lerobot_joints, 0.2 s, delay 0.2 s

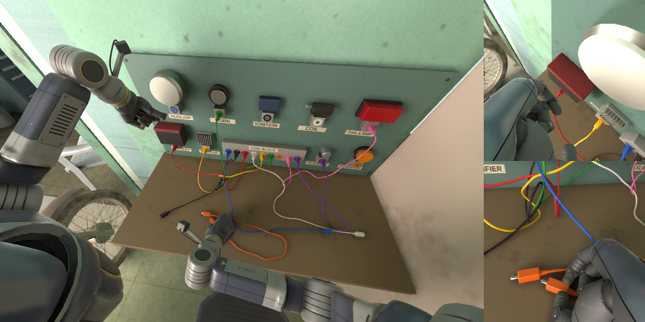R joints -39 17 -46 82 -36 -90 129, 339 150 -3, 32 39 -86, 81 -58 4, 1, tips 19 35 107, 18 58 109, 6 44 65, -9 41 58, -21 41 53. L joints 65 80 -58 91 72 -96 96, 534 333 309, 23 -63 -74, -43 -75 50, 25, tips 16 -19 106, 17 -75 108, 6 -44 74, -10 -40 66, -21 -40 59. Torso joints 637. Base. Camera 109 14 655, 64 9 -76, 15 -99 0
{"right_j1.pos": -38.8, "right_j2.pos": 17.0, "right_j3.pos": -46.5, "right_j4.pos": 81.5, "right_j5.pos": -36.2, "right_j6.pos": -90.2, "right_j7.pos": 128.8, "right_grip.pos": 1, "right_thumb_x.pos": 19.0, "right_thumb_y.pos": 34.8, "right_thumb_z.pos": 106.6, "right_index_x.pos": 18.4, "right_index_y.pos": 57.9, "right_index_z.pos": 108.7, "right_middle_x.pos": 6.3, "right_middle_y.pos": 43.6, "right_middle_z.pos": 65.2, "right_ring_x.pos": -9.4, "right_ring_y.pos": 40.9, "right_ring_z.pos": 57.8, "right_little_x.pos": -21.3, "right_little_y.pos": 40.5, "right_little_z.pos": 52.8, "left_j1.pos": 64.8, "left_j2.pos": 79.7, "left_j3.pos": -57.9, "left_j4.pos": 90.7, "left_j5.pos": 72.4, "left_j6.pos": -95.5, "left_j7.pos": 95.5, "left_grip.pos": 26, "left_thumb_x.pos": 16.2, "left_thumb_y.pos": -19.3, "left_thumb_z.pos": 106.4, "left_index_x.pos": 16.5, "left_index_y.pos": -74.7, "left_index_z.pos": 107.9, "left_middle_x.pos": 5.9, "left_middle_y.pos": -43.6, "left_middle_z.pos": 73.9, "left_ring_x.pos": -9.9, "left_ring_y.pos": -39.7, "left_ring_z.pos": 66.3, "left_little_x.pos": -21.1, "left_little_y.pos": -39.6, "left_little_z.pos": 59.2, "t1.pos": 637.5, "forward.pos": 0.0, "left.pos": 0.0, "turn_left.pos": 0.0}

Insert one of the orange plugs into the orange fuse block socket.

{"right_j1.pos": -35.2, "right_j2.pos": 17.3, "right_j3.pos": -46.0, "right_j4.pos": 89.4, "right_j5.pos": -32.7, "right_j6.pos": -94.1, "right_j7.pos": 125.6, "right_grip.pos": 0, "right_thumb_x.pos": 20.1, "right_thumb_y.pos": 54.8, "right_thumb_z.pos": 93.6, "right_index_x.pos": 23.4, "right_index_y.pos": 36.9, "right_index_z.pos": 93.8, "right_middle_x.pos": 6.3, "right_middle_y.pos": 44.8, "right_middle_z.pos": 60.7, "right_ring_x.pos": -10.0, "right_ring_y.pos": 42.3, "right_ring_z.pos": 54.8, "right_little_x.pos": -21.4, "right_little_y.pos": 41.8, "right_little_z.pos": 50.4, "left_j1.pos": 64.8, "left_j2.pos": 79.8, "left_j3.pos": -57.9, "left_j4.pos": 90.7, "left_j5.pos": 72.5, "left_j6.pos": -95.6, "left_j7.pos": 95.6, "left_grip.pos": 26, "left_thumb_x.pos": 15.8, "left_thumb_y.pos": -19.2, "left_thumb_z.pos": 106.5, "left_index_x.pos": 16.3, "left_index_y.pos": -75.2, "left_index_z.pos": 107.6, "left_middle_x.pos": 5.8, "left_middle_y.pos": -43.4, "left_middle_z.pos": 73.8, "left_ring_x.pos": -9.9, "left_ring_y.pos": -39.9, "left_ring_z.pos": 65.5, "left_little_x.pos": -20.9, "left_little_y.pos": -39.6, "left_little_z.pos": 59.4, "t1.pos": 636.8, "forward.pos": 0.1, "left.pos": 0.0, "turn_left.pos": 0.0}
